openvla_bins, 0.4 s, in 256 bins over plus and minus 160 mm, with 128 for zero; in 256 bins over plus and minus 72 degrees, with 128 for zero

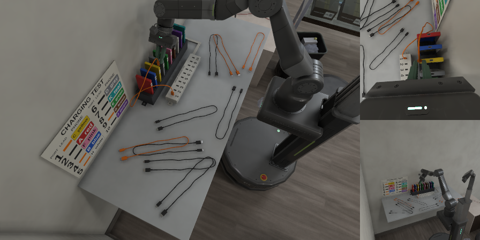R -94 -272 1023, -21 80 57, -91 -38 19, 11. Base. Camera 991, 0 -46 -89

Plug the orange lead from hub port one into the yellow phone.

115 124 132 125 126 128 0 128 128 128
